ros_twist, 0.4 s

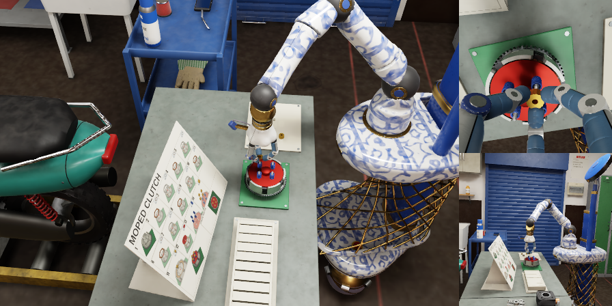R 513 86 123, 0 0 -100, -83 -55 0, 14, tips 0 -15 146, 12 8 146, -13 8 146. Base. Camera 735 972 1212, -9 -64 -76, -99 15 -1

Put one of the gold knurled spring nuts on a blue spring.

twist: {linear: {x: -0.002, y: 0.000, z: -0.002}, angular: {x: 0.01, y: -0.01, z: 0.00}}
gripper: {position: 0.000}
thumb: {thumb_x: 0.000, thumb_y: 0.000, thumb_z: 0.000}
index: {index_x: 0.000, index_y: 0.000, index_z: 0.000}
middle: {middle_x: 0.000, middle_y: 0.000, middle_z: 0.000}
cmd_vel: {linear: {x: 0.000, y: 0.000}, angular: {z: 0.000}}
